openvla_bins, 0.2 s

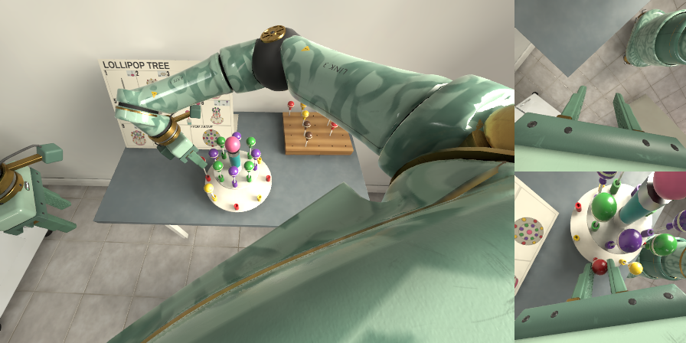R -165 -31 580, 35 46 81, 62 53 -57, 24. L -396 89 418, 0 51 86, 57 71 -42, 48. Base. Head -33 60. Camera 639, 0 -51 -86

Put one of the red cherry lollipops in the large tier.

128 130 127 128 128 128 0 128 128 128 128 128 128 111 128 128 128 128 128
